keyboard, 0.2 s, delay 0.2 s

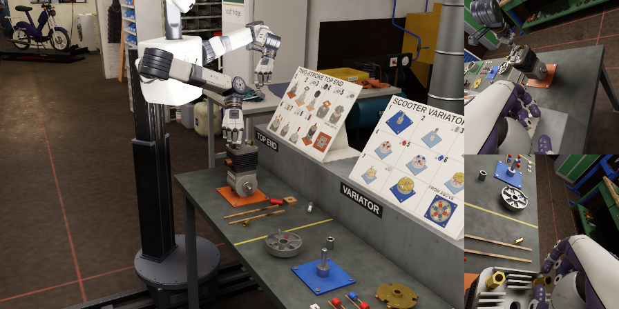R 17 573 1540, 0 100 1, 0 1 -100, 8, tips 18 32 106, 18 65 108, 6 45 62, -10 43 56, -22 42 51. L 124 466 2006, -1 100 0, 36 0 93, 15, tips 17 -26 106, 17 -68 107, 7 -43 74, -10 -40 66, -22 -40 59. Base. Camera 787, 0 36 93, 100 1 0

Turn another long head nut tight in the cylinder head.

R> d1 r1 s1 q22 z2 middle 0 0 4 ring 0 -2 5 little -1 1 2 L> x1
